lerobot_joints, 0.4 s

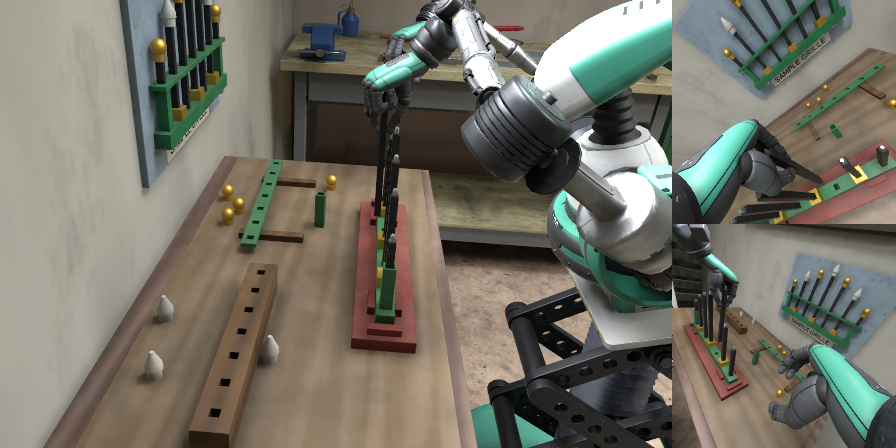R joints 102 100 -53 99 135 -82 -16, 426 -395 278, 1 42 -91, 84 49 24, 43, tips 15 18 124, 24 75 126, 6 76 125, -10 41 66, -21 39 60. L joints 140 16 -83 97 87 -98 82, 477 -56 273, 1 2 -100, -100 -3 -1, 2, tips 15 -33 124, 16 -55 126, 7 -45 63, -10 -42 56, -22 -42 51. Torso joints 129. Base. Camera 497 935 615, 5 -88 -48, -100 -8 5
{"right_j1.pos": 101.9, "right_j2.pos": 99.9, "right_j3.pos": -53.3, "right_j4.pos": 98.6, "right_j5.pos": 135.4, "right_j6.pos": -81.7, "right_j7.pos": -16.2, "right_grip.pos": 44, "right_thumb_x.pos": 14.9, "right_thumb_y.pos": 17.9, "right_thumb_z.pos": 124.0, "right_index_x.pos": 24.0, "right_index_y.pos": 75.5, "right_index_z.pos": 125.7, "right_middle_x.pos": 6.2, "right_middle_y.pos": 75.5, "right_middle_z.pos": 125.1, "right_ring_x.pos": -9.7, "right_ring_y.pos": 40.5, "right_ring_z.pos": 65.9, "right_little_x.pos": -21.2, "right_little_y.pos": 39.0, "right_little_z.pos": 59.5, "left_j1.pos": 140.3, "left_j2.pos": 15.5, "left_j3.pos": -83.2, "left_j4.pos": 97.4, "left_j5.pos": 86.9, "left_j6.pos": -98.2, "left_j7.pos": 82.5, "left_grip.pos": 2, "left_thumb_x.pos": 15.0, "left_thumb_y.pos": -32.9, "left_thumb_z.pos": 124.1, "left_index_x.pos": 16.1, "left_index_y.pos": -55.3, "left_index_z.pos": 125.7, "left_middle_x.pos": 6.7, "left_middle_y.pos": -44.8, "left_middle_z.pos": 62.9, "left_ring_x.pos": -10.1, "left_ring_y.pos": -42.4, "left_ring_z.pos": 56.1, "left_little_x.pos": -21.8, "left_little_y.pos": -41.7, "left_little_z.pos": 51.1, "t1.pos": 128.6, "forward.pos": 0.0, "left.pos": 0.0, "turn_left.pos": 0.0}

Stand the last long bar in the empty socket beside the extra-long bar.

{"right_j1.pos": 101.9, "right_j2.pos": 99.9, "right_j3.pos": -53.3, "right_j4.pos": 98.6, "right_j5.pos": 135.4, "right_j6.pos": -81.7, "right_j7.pos": -16.1, "right_grip.pos": 45, "right_thumb_x.pos": 15.0, "right_thumb_y.pos": 17.8, "right_thumb_z.pos": 124.0, "right_index_x.pos": 23.9, "right_index_y.pos": 75.5, "right_index_z.pos": 125.7, "right_middle_x.pos": 6.2, "right_middle_y.pos": 76.1, "right_middle_z.pos": 125.1, "right_ring_x.pos": -9.8, "right_ring_y.pos": 40.6, "right_ring_z.pos": 65.4, "right_little_x.pos": -21.0, "right_little_y.pos": 38.9, "right_little_z.pos": 59.6, "left_j1.pos": 140.0, "left_j2.pos": 11.8, "left_j3.pos": -83.0, "left_j4.pos": 98.9, "left_j5.pos": 87.3, "left_j6.pos": -99.3, "left_j7.pos": 87.9, "left_grip.pos": 0, "left_thumb_x.pos": 16.1, "left_thumb_y.pos": -42.9, "left_thumb_z.pos": 121.4, "left_index_x.pos": 17.7, "left_index_y.pos": -45.7, "left_index_z.pos": 122.6, "left_middle_x.pos": 6.6, "left_middle_y.pos": -44.7, "left_middle_z.pos": 62.7, "left_ring_x.pos": -10.6, "left_ring_y.pos": -42.0, "left_ring_z.pos": 56.6, "left_little_x.pos": -21.2, "left_little_y.pos": -41.0, "left_little_z.pos": 51.4, "t1.pos": 128.8, "forward.pos": 0.1, "left.pos": 0.0, "turn_left.pos": 0.0}
